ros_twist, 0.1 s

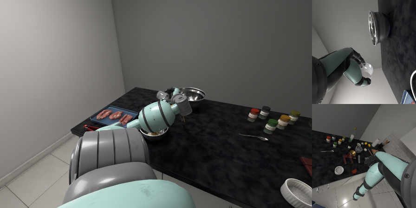R 454 11 500, 0 0 -100, 100 0 0, 96, tips 15 -12 123, 21 106 124, 4 106 125, -13 107 122. L 348 663 205, -41 84 -36, -85 -49 -19, 46, tips 15 -16 124, 20 -76 125, 4 -76 126, -12 -70 121. Camera 81 85 531, 29 81 -50, 94 -35 -1

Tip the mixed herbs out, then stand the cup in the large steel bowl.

right_twist: {linear: {x: 0.000, y: 0.000, z: 0.000}, angular: {x: 0.00, y: 0.00, z: 0.00}}
right_gripper: {position: 0.096}
right_thumb: {thumb_x: 0.000, thumb_y: 0.000, thumb_z: 0.000}
right_index: {index_x: 0.000, index_y: 0.000, index_z: 0.000}
right_middle: {middle_x: 0.000, middle_y: 0.000, middle_z: 0.000}
right_ring: {ring_x: 0.000, ring_y: 0.000, ring_z: 0.000}
left_twist: {linear: {x: 0.101, y: 0.051, z: 0.040}, angular: {x: -0.40, y: -0.55, z: 0.09}}
left_gripper: {position: 0.031}
left_thumb: {thumb_x: 0.000, thumb_y: 0.000, thumb_z: 0.000}
left_index: {index_x: 0.000, index_y: 0.000, index_z: 0.000}
left_middle: {middle_x: 0.000, middle_y: 0.000, middle_z: 0.000}
left_ring: {ring_x: 0.000, ring_y: 0.000, ring_z: 0.000}
